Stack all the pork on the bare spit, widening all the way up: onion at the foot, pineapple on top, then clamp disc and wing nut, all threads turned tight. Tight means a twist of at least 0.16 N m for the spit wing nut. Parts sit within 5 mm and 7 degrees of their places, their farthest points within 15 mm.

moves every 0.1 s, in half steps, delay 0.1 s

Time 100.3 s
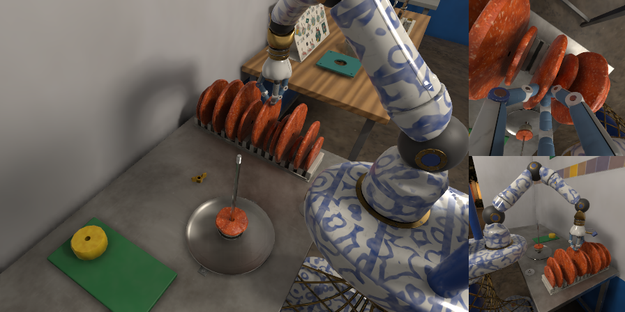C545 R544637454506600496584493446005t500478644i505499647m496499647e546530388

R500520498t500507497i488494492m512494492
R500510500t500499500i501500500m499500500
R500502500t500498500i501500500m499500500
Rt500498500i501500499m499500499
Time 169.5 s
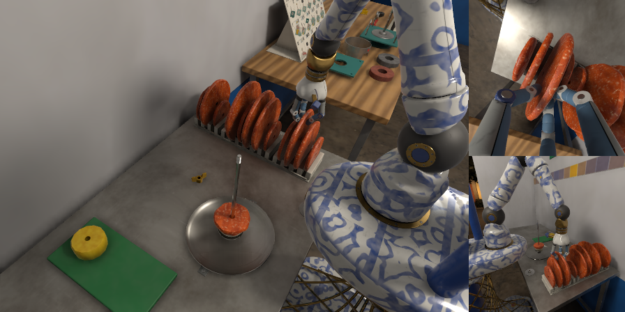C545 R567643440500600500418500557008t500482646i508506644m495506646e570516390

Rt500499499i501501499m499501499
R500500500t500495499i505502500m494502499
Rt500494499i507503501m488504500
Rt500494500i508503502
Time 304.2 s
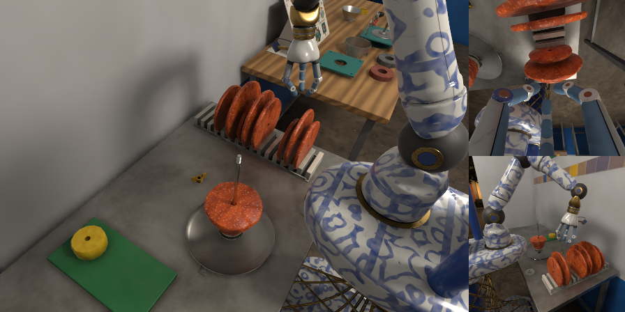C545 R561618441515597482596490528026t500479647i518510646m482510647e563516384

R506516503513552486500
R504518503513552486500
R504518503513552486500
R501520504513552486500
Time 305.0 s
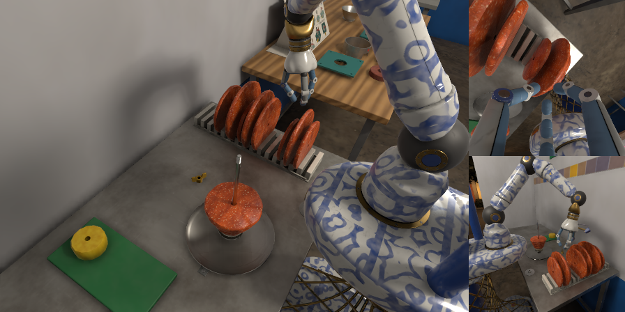C545 R562626443522596485586474456026t500479647i518510646m482510647e552523383

R500510500502508498500
hold
R500502500
R500502500500500500500
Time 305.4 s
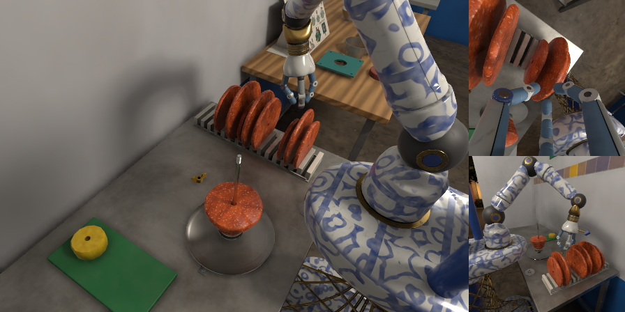C545 R562628443523596485581473448026t500479647i518510646m482510647e550524384

hold
hold
R500502498
R499508496
R498520491
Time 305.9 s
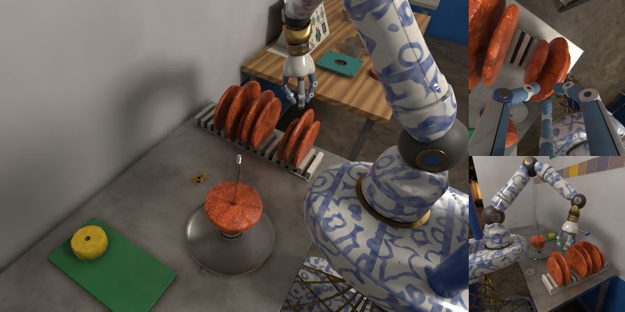C545 R562629443523596485581473448026t500479647i518510646m482510647e550525384

R498530491
R497540493
R499548496
R500554498
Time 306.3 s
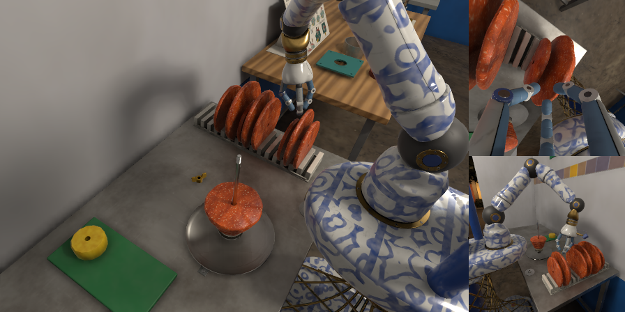C545 R562635441523596485581472448026t500479647i518510646m482510647e548527385

R500556500
R500556500
R500556500
R502552500
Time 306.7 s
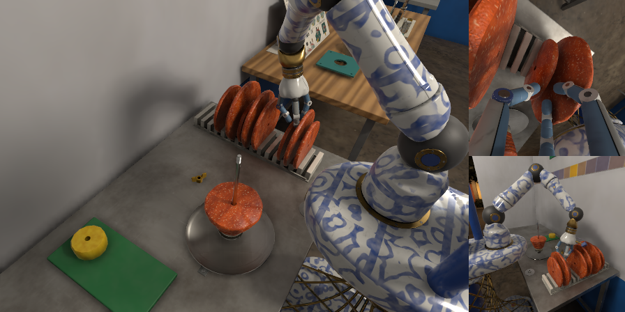C545 R562646441523596484581472448026t500479647i518510646m482510647e545533389

R500548500
R500536500
R500526500
R500514500
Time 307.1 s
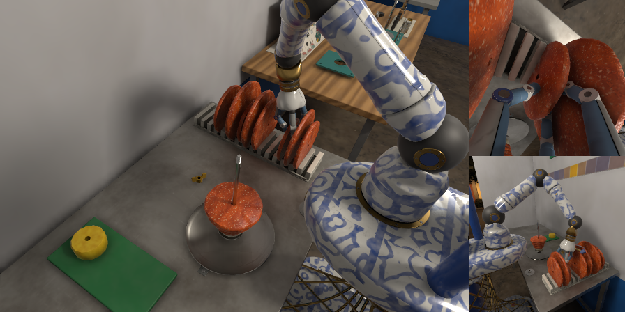C545 R562656441523596485580472448026t500479647i518510646m482510647e542539393

hold
hold
R500500500t500503500i498499500m503499500
Rt500505500i496498500m505498500
Rt500505500
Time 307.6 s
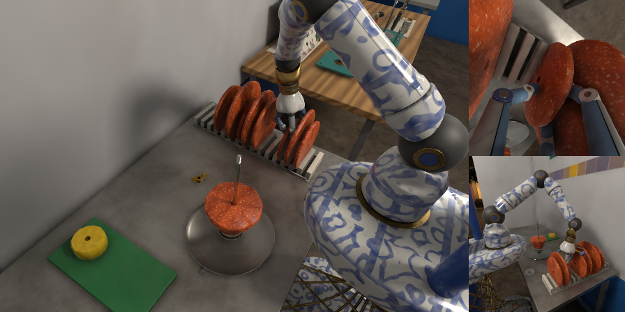C545 R562658441523596485581472448025t500479647i518510646m482510647e542540394

Rt500506500i496498500m505497500
Rt500500499i496497500m505497500
Ri495497499m505496499
Ri495496499m506496499
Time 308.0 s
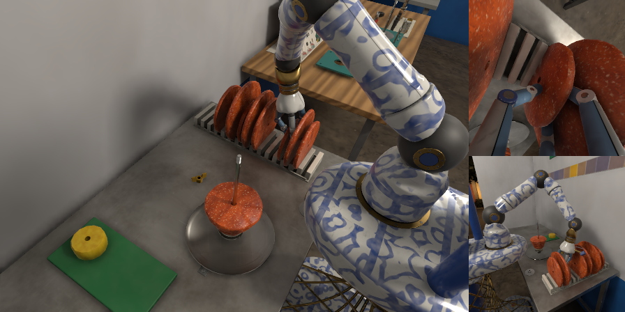C545 R562658441523596485581473448018t500483648i515509647m486509648e542540394

Ri495497499m506496499
Rt500501500i496497500
Rt500501500i496497500m505496499
Ri495497500m505496499
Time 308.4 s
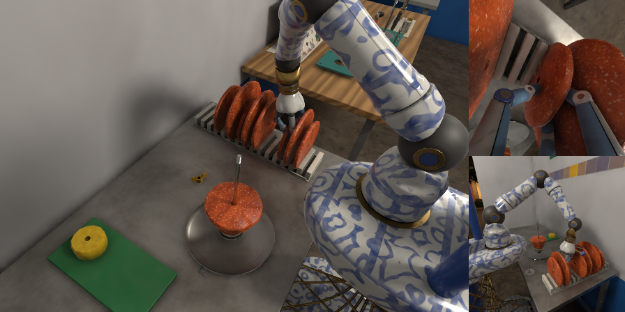C545 R562658441523596485581473448012t500480647i510507647m491506647e542540394

Ri495496499
Rt500503499i498498498m503497498
Rt500512495i487492491m513491491
Rt500521490i477486482m523485481
Rt500526485i471483475m529482473
Rm528483474
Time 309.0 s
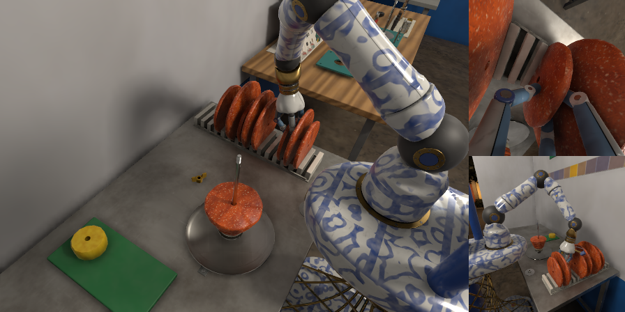C545 R562658441523596485581473448006t500481647i506504646m495504647e542540394

Rt500525486m528483475
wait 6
R500492498
R500486498
R502474500
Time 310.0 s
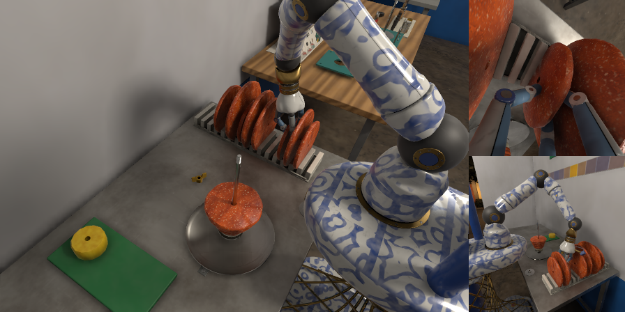C545 R562658441523596485581473448005t500482646i506504646m495504646e542539394

R502464500
R500448500
R498438498
R494424491
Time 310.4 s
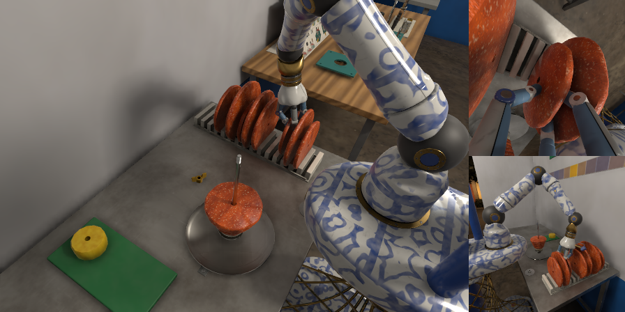C545 R562649441522596485581473447005t500482646i506504646m495504646e544535391

R487412481
R480400468500500498500
R474390458
R469386451
